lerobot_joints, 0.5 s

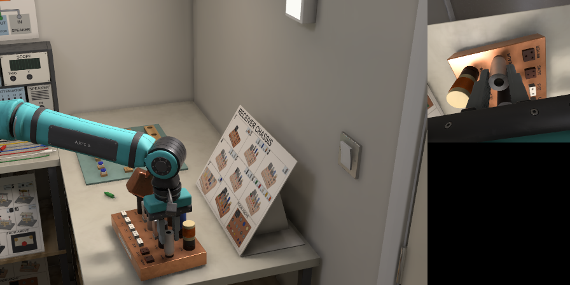R joints 95 5 96 0 80 -124, 4 -640 100, 0 0 -100, -49 87 0, 25. Base. Camera -1236 -869 948, 90 8 -42, 9 -100 0
{"j1.pos": 95.2, "j2.pos": 4.6, "j3.pos": 95.8, "j4.pos": 0.2, "j5.pos": 79.6, "j6.pos": -124.5, "grip.pos": 23, "forward.pos": 0.0, "left.pos": 0.0, "turn_left.pos": 0.0}

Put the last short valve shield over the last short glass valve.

{"j1.pos": 95.1, "j2.pos": 4.7, "j3.pos": 97.2, "j4.pos": 0.2, "j5.pos": 78.0, "j6.pos": -124.4, "grip.pos": 1, "forward.pos": 0.0, "left.pos": -0.1, "turn_left.pos": 0.0}
